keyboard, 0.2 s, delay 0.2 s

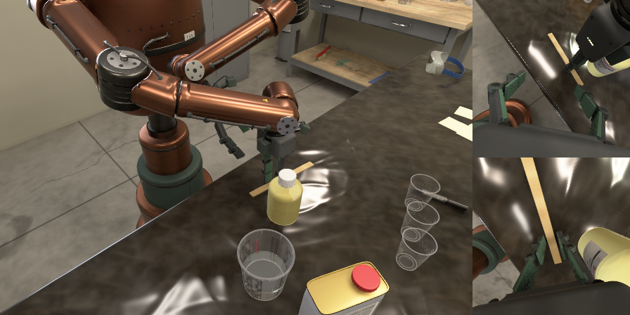R 97 651 648, 0 100 0, 56 0 -83, 30. L 11 572 733, 57 81 -8, -14 0 -99, 116. Camera 673, -1 66 76, 100 1 0

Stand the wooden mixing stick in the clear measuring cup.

R> r1 x30
